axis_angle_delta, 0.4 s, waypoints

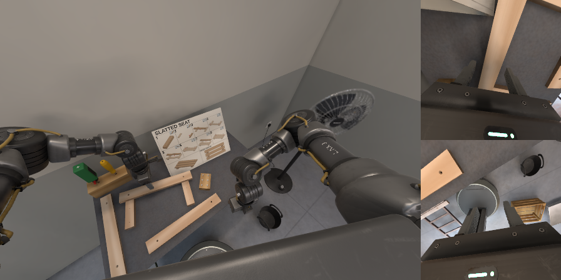R 297 -179 82, -1 0 -100, 18 -98 0, 54. L 501 234 91, 0 0 -100, -98 -21 0, 64. Base. Camera 128 -14 769, 66 -12 -75, -17 -98 0

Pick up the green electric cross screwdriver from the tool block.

right position: 0.0 0.0 0.0
left position: 2.0 11.2 10.8; rotation: -0.02 0.07 1.00 5.9; gripper: 6.3
base: 0.0 0.0 0.0
